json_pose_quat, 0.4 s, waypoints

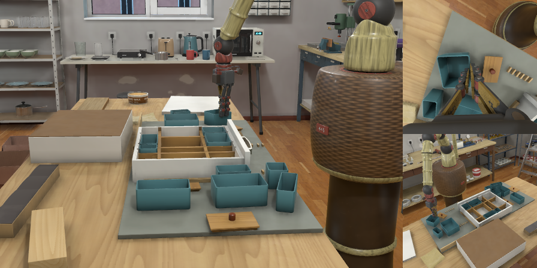R 306 -533 75, -1 -1 -100, -18 98 0, 2. Base. Camera 1141 1201 509, -38 -89 -27, -92 39 0
{"arm": {"position": [0.306, -0.533, 0.075], "rotation": [0.004, 0.090, -0.996, 0.003], "gripper": 0.002}, "base": [0.000, 0.000, 0.000]}

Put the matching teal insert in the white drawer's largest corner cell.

{"arm": {"position": [0.308, -0.527, 0.094], "rotation": [0.001, 0.068, -0.998, 0.004], "gripper": 0.000}}
